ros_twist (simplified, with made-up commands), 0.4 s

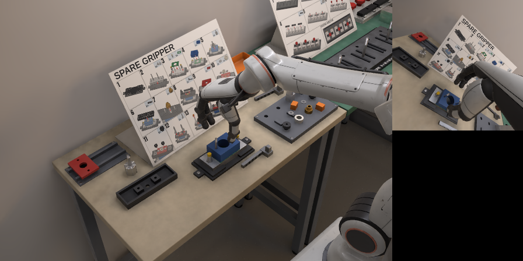R 504 77 126, 1 -4 -100, 100 3 1, 68, tips 21 22 177, 34 111 178, 9 111 178, -14 57 94, -30 56 85. Base. Camera -169 690 942, 58 -46 -67, -65 -76 -4

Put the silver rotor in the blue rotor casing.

twist: {linear: {x: 0.000, y: 0.000, z: 0.005}, angular: {x: 0.00, y: 0.00, z: 0.00}}
gripper: {position: 0.069}
thumb: {thumb_x: 0.000, thumb_y: -0.003, thumb_z: 0.000}
index: {index_x: -0.002, index_y: 0.009, index_z: 0.003}
middle: {middle_x: 0.000, middle_y: -0.005, middle_z: -0.002}
ring: {ring_x: 0.000, ring_y: 0.000, ring_z: 0.000}
little: {little_x: 0.000, little_y: 0.000, little_z: 0.000}
cmd_vel: {linear: {x: 0.000, y: 0.000}, angular: {z: 0.000}}
